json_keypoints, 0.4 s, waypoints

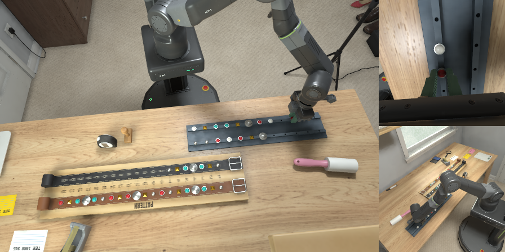R 503 424 35, 0 0 -100, 99 -12 0, 17. Base. Camera 870 -47 928, -43 5 -90, 21 98 -5
{"arm": {"points": [503.0, 424.7, 155.0, 484.1, 426.8, 35.0, 521.2, 422.2, 34.9]}, "base": [0.0, 0.0, 0.000]}

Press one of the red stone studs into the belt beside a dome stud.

{"arm": {"points": [508.6, 392.4, 200.5, 498.3, 393.5, 80.5, 518.3, 391.0, 80.5]}, "base": [-0.1, 0.2, 0.000]}
